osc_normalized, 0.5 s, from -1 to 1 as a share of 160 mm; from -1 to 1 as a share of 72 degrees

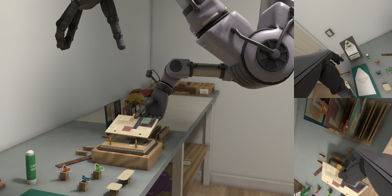R 465 -248 124, 60 73 -31, 1 -40 -92, 0, tips 15 40 123, 21 53 125, 5 52 125, -11 51 121, -29 50 108. L 527 210 393, 0 -1 -100, -100 0 0, 96, tips 15 12 123, 26 -105 124, 5 -106 125, -16 -106 122, -40 -102 103. Base. Camera 387 899 407, 4 -98 -18, -100 -4 1

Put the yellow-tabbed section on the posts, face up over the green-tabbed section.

[0.060, 0.171, -0.077, 0.090, -0.023, -0.001, 1.00, 0.000, 0.000, 0.000, 0.000, 0.000, 0.000, 0.000, 0.000, 0.000, 0.000, 0.000, 0.000, 0.000, 0.000, 0.000, 0.000, 0.000, 0.000, 0.000, 0.000, 0.000, -1.00, 0.000, 0.000, 0.000, 0.000, 0.000, 0.000, 0.000, 0.000, 0.000, 0.000, 0.000, 0.000, 0.000, 0.000, 0.000, 0.000, 0.000, 0.000]
